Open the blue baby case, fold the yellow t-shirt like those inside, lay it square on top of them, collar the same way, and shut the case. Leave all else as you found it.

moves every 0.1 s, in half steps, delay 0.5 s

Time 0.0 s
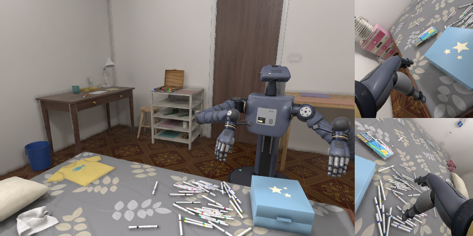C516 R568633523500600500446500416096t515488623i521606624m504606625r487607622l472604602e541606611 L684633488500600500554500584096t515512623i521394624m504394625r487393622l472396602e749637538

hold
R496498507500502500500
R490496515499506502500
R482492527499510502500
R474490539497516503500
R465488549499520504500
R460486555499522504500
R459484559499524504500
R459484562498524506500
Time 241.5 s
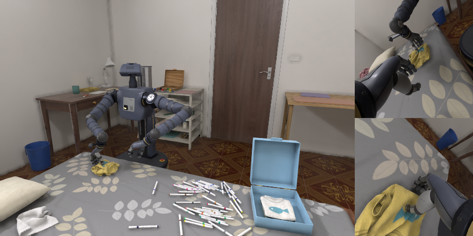C516 R356695615522597490413525543054t515512625i521581625m504582625r488582622l472584609e327629676 L429670597479598502597521487034t515477624i521429625m504428625r487428622l472426609e517603641

R504500498498500499500t502531493i500484498m500491499r500496500l500497500
R504500498t503531491i500482497m500489499r500495500l500496500
R504500498498500499500t499489502i500503501m500499501r500499500l501500500
R504500498t498479506i500507502m500500501r500499500l500499500
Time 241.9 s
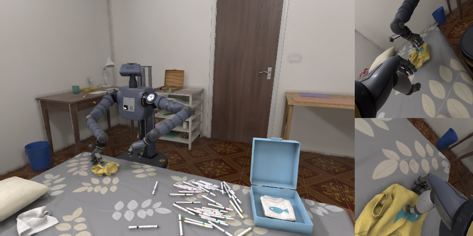C516 R356696615522597490413525543054t515513625i521581625m504582625r488580622l472582609e327629676 L429670597479598502597521487034t515477624i521429625m504428625r487428622l472426609e517603640

R504500498498500499500t498477506i500508502
R504502498t499494501i500500501m500498500r500497500l500497500
R504502498500500497500t500507499i500498500m500499500r500494500l500494500
R504500498t501517497i500494499m500498500
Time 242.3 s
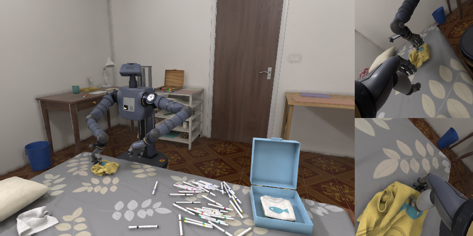C516 R357696615523597489413526543008t517544618i521564623m504571624r488574622l472576609e328630676 L429670597479598502597521487034t515477624i521429625m504428625r487428622l472426609e517603641

R504502498500500497500t503528492i500487497m500494498
R503500497497500497500t504535485i499481494m500490497r500497500l500497500
R503500497497500495500t504529485i499482494m500489497r500496500l500496500
R504500498497500495500t502518491r500496500l500496500
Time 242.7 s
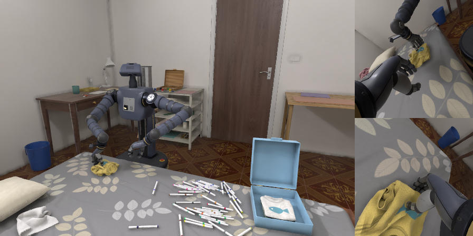C516 R358697614524596488414526543036t515521624i521572626m504572625r488573622l472575609e328630676 L429670597479598502597521487034t515477624i521429625m504428625r487428622l472426609e517603640

R503502500498500496500t502514493i500485495r500496500l500496500
R501502498497500495500t503516492i500483495m500494499r500496500l500496500
R503502497497500495500e490496502
R504502498497500495500t503520490i499481494m501492498r500497500l501497500e490492499
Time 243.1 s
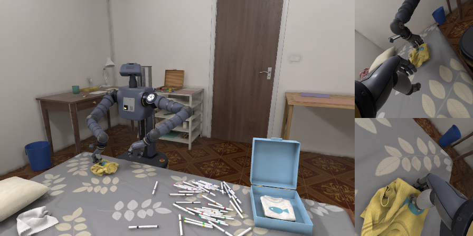C516 R358697614526596487414529543004t517546618i521562623m504566623r488568622l472570609e328630676 L429670597479598502597521487034t515477624i521429625m504428625r487428622l472426609e517603641

R504500498497500495500t503521488i499480492m501492497r500497500
R504500498498500493500t503523487i499478492m501491497l500498500
R504502498498500493500t504525485i500476491m500490497l500498500
Rt504526484m500490496r500499500
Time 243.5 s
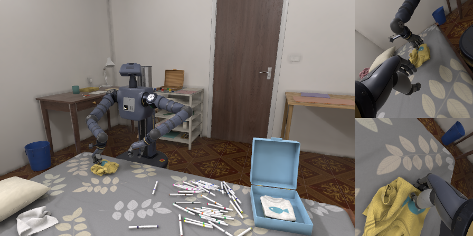C516 R359697613530594485416533542000t517548618i521563624m504562624r488562622l472564609e326630677 L429670597479598502597521487034t515477624i521429625m504428625r487428622l472426609e517603641

R501504498498500496500t504527484i499475490m500489496r500498500l500498500
R500502500497500495500t503527483r500498500l500498500
R500502500r500498500
Rt503527483i496474489m501490496r500498500l500498500
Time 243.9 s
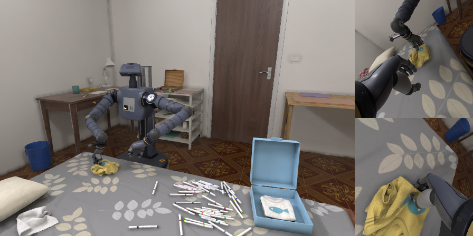C516 R360697613534593483417538541000t517548619i520563625m504561624r488559622l472561609e325630677 L429670597479598502597521487034t515477624i521429625m504428625r487428622l472426609e517603641

hold
hold
Rt505528483i503473489
hold
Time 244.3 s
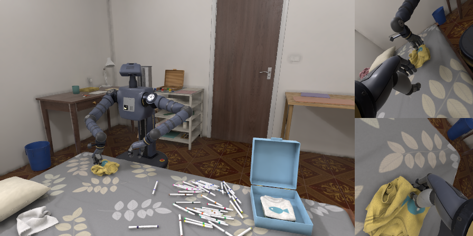C516 R360697612537591482418541541000t518549619i524563626m504559624r488557622l472559609e323631678 L429670597479598502597521487034t515477624i521429625m504428625r487428622l472426609e517603641

hold
Rt504528482i502472488m501490495r500499500l500499500
hold
hold
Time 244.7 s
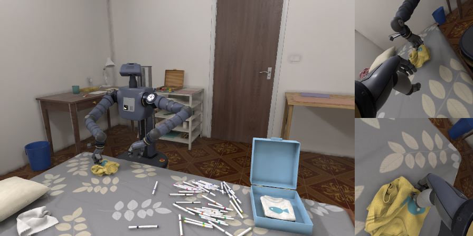C516 R360697612537591481418541540000t516549619i516563625m504558624r488556622l472557609e323630678 L429670597479598502597521487034t515477624i521429625m504428625r487428622l472426609e517603641

hold
R500502500
R502498501
R503490500
R504484498
